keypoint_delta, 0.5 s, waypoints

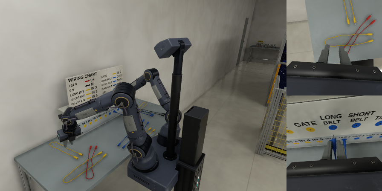R -248 698 1560, -58 71 41, 58 0 81, 11. L -407 637 859, -26 93 27, 74 0 68, 26. Base. Camera 890, 1 37 93, 100 -2 0

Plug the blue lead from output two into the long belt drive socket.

R481496513506500508493500490 L500500500 B500500500
